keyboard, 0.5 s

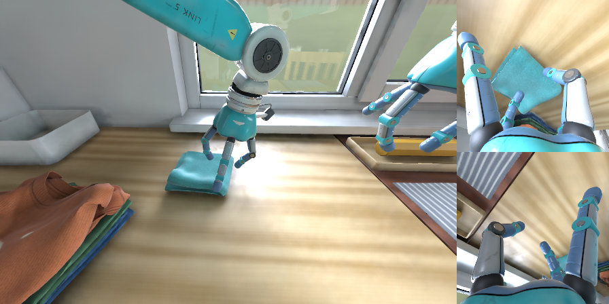R 256 123 195, -1 100 0, -100 -1 3, 39, tips 0 -26 123, 90 0 114, 0 26 123, -96 0 108. L -8 225 291, -25 97 3, 96 25 -15, 49, tips 0 31 123, 93 0 111, 0 -31 123, -95 0 110. Base. Head 0 35. Camera 270, 0 58 82, 100 0 0

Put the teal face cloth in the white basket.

R> d1 L> f5
